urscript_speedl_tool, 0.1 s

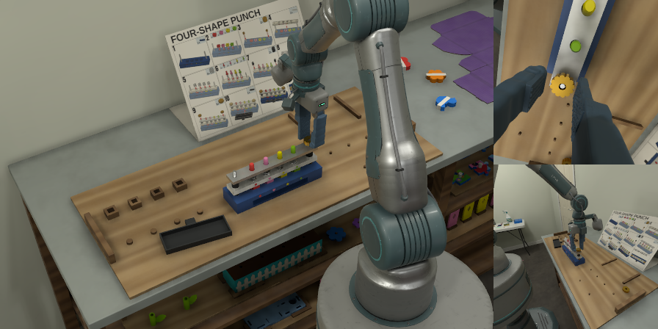R 108 1052 1355, 0 100 0, -55 0 84, 37. Base. Camera 1174, -2 65 76, 100 4 0

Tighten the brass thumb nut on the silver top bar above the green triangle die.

speedl(in_tool([0.034, -0.007, 0.002, 0.01, 0.02, -2.18]), a=5)
rq_move(151)
set_base([0.000, 0.000, 0.00])
